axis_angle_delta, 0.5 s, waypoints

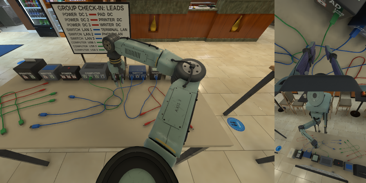R 729 117 874, 1 0 -100, 48 -87 1, 31. Base. Head 0 46. Camera 237 0 1293, 70 0 -72, 0 -100 0

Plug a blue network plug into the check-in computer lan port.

position: -4.6 19.0 -0.4; rotation: 0.01 0.01 1.00 32.8
base: 0.0 0.0 0.0
head: 0.1 0.0
